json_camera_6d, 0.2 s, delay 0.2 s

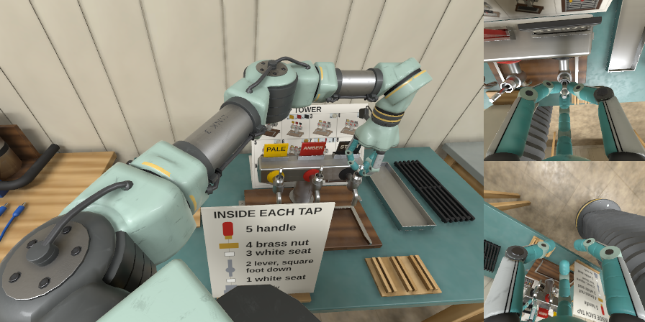R 445 223 195, 0 74 67, -99 9 -9, 35, tips 0 -25 147, 22 13 147, -22 13 146. L 323 18 624, 1 74 67, 87 -33 36, 11, tips 0 14 146, 12 -6 146, -11 -6 146. Base. Head 45 42. Camera 667, 0 -74 -67
{"right": {"position": [0.445, 0.223, 0.195], "rotation": [0.124, 0.668, -0.734, -0.992, 0.087, -0.088], "gripper": 0.035, "thumb": [0.000, -0.025, 0.147], "index": [0.022, 0.013, 0.147], "middle": [-0.022, 0.013, 0.146]}, "left": {"position": [0.323, 0.018, 0.624], "rotation": [-0.490, -0.584, 0.648, 0.872, -0.332, 0.360], "gripper": 0.011, "thumb": [0.000, 0.014, 0.146], "index": [0.012, -0.006, 0.146], "middle": [-0.011, -0.006, 0.146]}, "base": [0.000, 0.000, 0.000], "head": [0.784, 0.732]}

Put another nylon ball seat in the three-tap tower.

{"right": {"position": [0.445, 0.223, 0.195], "rotation": [0.124, 0.667, -0.734, -0.992, 0.088, -0.088], "gripper": 0.035, "thumb": [0.000, -0.026, 0.147], "index": [0.022, 0.013, 0.147], "middle": [-0.023, 0.013, 0.147]}, "left": {"position": [0.323, 0.027, 0.633], "rotation": [-0.490, -0.582, 0.649, 0.872, -0.333, 0.360], "gripper": 0.000, "thumb": [0.000, 0.008, 0.143], "index": [0.003, -0.001, 0.141], "middle": [-0.002, -0.002, 0.141]}, "base": [0.000, 0.000, 0.000], "head": [0.783, 0.732]}
